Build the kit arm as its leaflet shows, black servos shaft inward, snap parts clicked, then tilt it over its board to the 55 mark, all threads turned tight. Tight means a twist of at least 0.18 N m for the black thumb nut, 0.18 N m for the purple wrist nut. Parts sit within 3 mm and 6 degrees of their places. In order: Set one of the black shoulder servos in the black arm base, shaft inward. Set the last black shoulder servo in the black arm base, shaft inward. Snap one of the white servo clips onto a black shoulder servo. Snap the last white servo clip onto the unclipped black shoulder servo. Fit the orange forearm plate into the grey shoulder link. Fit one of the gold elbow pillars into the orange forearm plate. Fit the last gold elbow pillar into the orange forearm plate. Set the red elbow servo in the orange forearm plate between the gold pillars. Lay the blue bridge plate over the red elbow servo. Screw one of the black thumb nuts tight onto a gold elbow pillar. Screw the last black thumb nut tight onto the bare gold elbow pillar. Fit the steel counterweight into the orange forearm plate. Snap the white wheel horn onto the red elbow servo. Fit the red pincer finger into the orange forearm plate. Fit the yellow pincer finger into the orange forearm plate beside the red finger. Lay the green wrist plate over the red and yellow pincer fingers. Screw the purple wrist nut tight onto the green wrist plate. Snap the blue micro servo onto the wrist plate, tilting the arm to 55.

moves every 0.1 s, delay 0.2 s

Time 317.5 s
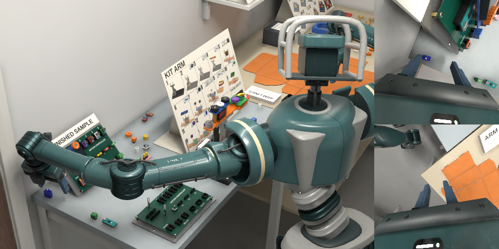C533 R626745696500600500447500585032e692714670 L403777582512594532594500465072e464727532

L495518503
L498513501
L500507500
L500503500
hold
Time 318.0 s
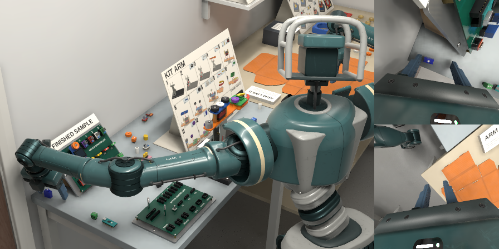C533 R626745695500600500447500585032e692714671 L401784583512594532594500465072e463727535

hold
L500500500500500500460
L500500500500500500460
L500500500500500500460
L500500500500500500460
L500500500500500500460
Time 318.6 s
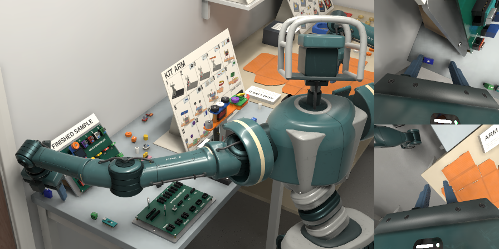C533 R626745696500600500447500585032e692714670 L401785583512594532594500465056e463727535

hold
hold
hold
hold
hold
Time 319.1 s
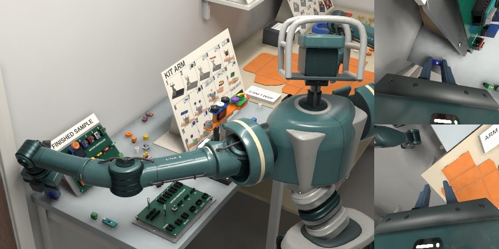C533 R626745696500600500447500585032e692714670 L401785583512594532594500465022e463727535

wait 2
L502488499
L506475497
L514460494500501500500
L521451491
L528447493500502500500
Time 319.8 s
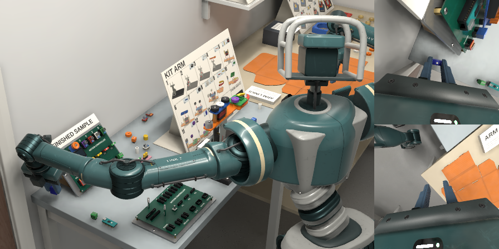C533 R626745696500600500447500585032e692714671 L403777582512594532594500465022e464727533

L533448498500503499500
L539456509
L545464519499502499500
L548474528499503499500
L550479534500503499500
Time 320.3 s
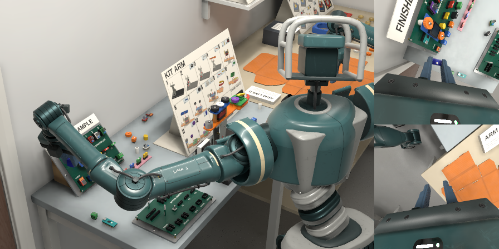C533 R626745695500600500447500585032e692714671 L423750585513594531592501461022e468729524

L550483536501503499500
L551483537501503499500
L551483537500503499500
L551483537500503499500e494484517
L550483536500503499500e494479519
